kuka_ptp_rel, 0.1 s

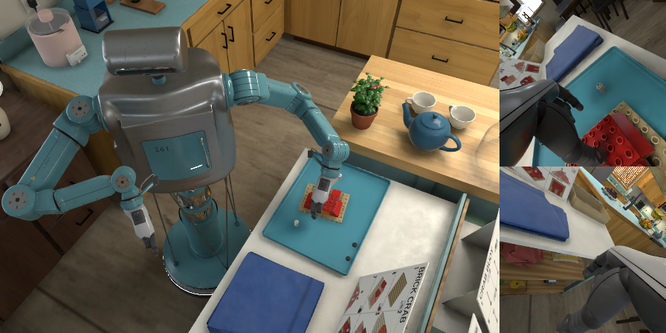R joints 71 45 -90 144 -151 92 -93, 352 -123 982, 0 0 -100, 99 16 0, 54, tips 15 0 124, 16 95 125, 6 43 74. L joints -32 39 34 113 74 -67 -47, 281 439 870, -2 2 -100, -83 56 2, 49, tips 15 -3 124, 15 -91 125, 6 -44 74. Torso joints 365. Base. Camera 1050 115 2130, -62 8 -78, 19 98 -6

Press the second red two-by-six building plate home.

R: PTP_REL {A1 -0.03, A2 0.11, A3 -0.01, A4 0.02, A5 -0.04, A6 -0.09, A7 -0.02}
R: GRIP(55.0)
L: PTP_REL {A1 -0.06, A2 0.32, A3 0.45, A4 0.60, A5 0.11, A6 -0.42, A7 0.73}
L: GRIP(48.5)
